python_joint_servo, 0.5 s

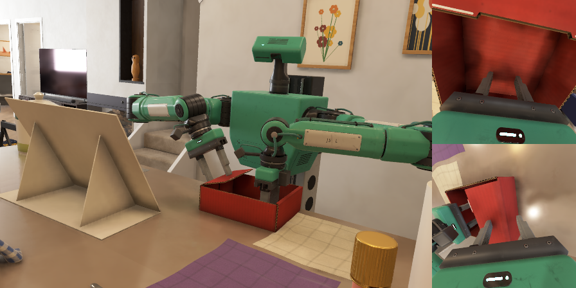R joints 93 13 -83 94 -76 69 -112, 514 145 999, -11 49 -86, 19 -84 -51, 56. L joints 97 64 -93 122 94 -91 -19, 476 299 935, 0 0 -100, -97 -23 0, 50. Torso joints 553. Base. Camera 1220 814 1286, -70 -68 -20, -70 71 6
right.servo_j([1.617, 0.221, -1.454, 1.646, -1.323, 1.199, -1.962])
right.gripper.move(0.056)
left.servo_j([1.699, 1.118, -1.630, 2.133, 1.643, -1.590, -0.326])
left.gripper.move(0.050)
torso.move(0.553)
base.move(0.000, 0.000, 0.000)

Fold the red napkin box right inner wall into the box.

right.servo_j([1.656, 0.160, -1.484, 1.603, -1.328, 1.255, -1.932])
left.servo_j([1.682, 1.119, -1.643, 2.135, 1.623, -1.573, -0.326])
torso.move(0.552)
